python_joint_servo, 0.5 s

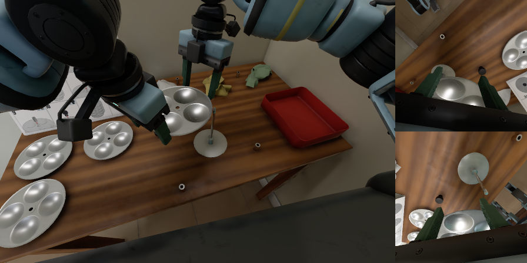R joints 126 25 -82 85 107 -97 -70, 523 -81 212, -14 17 -98, -73 -68 -1, 70. L joints 123 24 -73 117 95 -100 48, 408 42 214, 10 -9 -99, 72 69 1, 70. Torso joints 377. Base. Camera 197 -14 470, 58 -12 -80, -20 -98 0
right.servo_j([2.203, 0.435, -1.427, 1.486, 1.871, -1.689, -1.216])
right.gripper.move(0.070)
left.servo_j([2.146, 0.412, -1.280, 2.038, 1.662, -1.737, 0.831])
left.gripper.move(0.070)
torso.move(0.377)
base.move(0.000, 0.000, 0.000)

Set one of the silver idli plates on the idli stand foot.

right.servo_j([2.202, 0.522, -1.409, 1.598, 1.892, -1.654, -1.027])
right.gripper.move(0.069)
left.servo_j([2.133, 0.398, -1.260, 1.972, 1.644, -1.714, 0.600])
left.gripper.move(0.069)
